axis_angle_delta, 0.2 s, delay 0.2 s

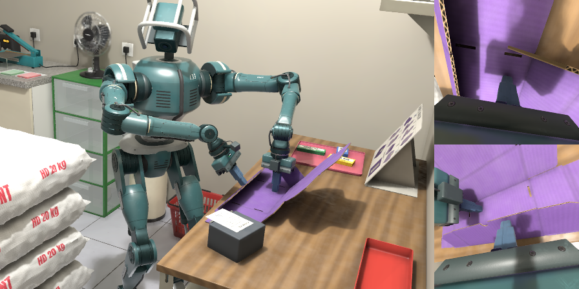R 525 61 901, 37 52 -76, 55 -79 -28, 0. L 535 202 855, 7 -4 -100, 86 50 4, 0. Base. Camera 1725 -811 1569, -79 50 -34, 51 86 8

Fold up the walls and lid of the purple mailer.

right position: 0.5 0.1 -0.4; rotation: -0.07 -0.45 -0.89 0.3; gripper: 0.1
left position: -0.3 0.1 -1.4; rotation: -0.36 0.93 -0.05 0.8
base: 0.0 0.0 0.0
